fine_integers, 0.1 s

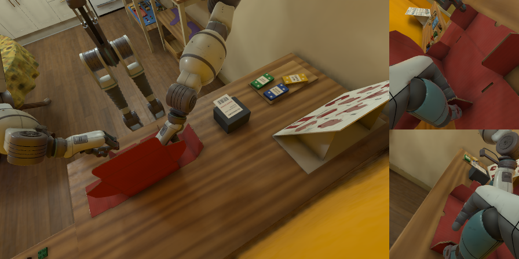R 484 -177 73, 1 9 -100, 8 99 9, 18, tips 21 31 153, 23 85 154, 8 54 93. L 637 37 38, 38 1 -93, -4 100 -1, 0, tips 22 -50 153, 25 -67 155, 9 -56 79. Base. Camera 952 35 688, -49 18 -85, 50 86 -11
48439,-17731,7329,1196,31330,1454,1840,2130,3074,15327,2270,8462,15435,848,5445,9287,63714,3742,3798,-615,27525,25,0,2190,-4985,15297,2537,-6695,15466,872,-5619,7881,0,0,0

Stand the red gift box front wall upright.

48441,-17732,5428,1192,31321,1445,1841,2144,3048,15331,2313,8543,15477,844,5451,9282,63645,3840,3158,-612,27572,91,0,3080,-6824,14651,2753,-5032,14806,873,-5630,7884,-4,-6,-1
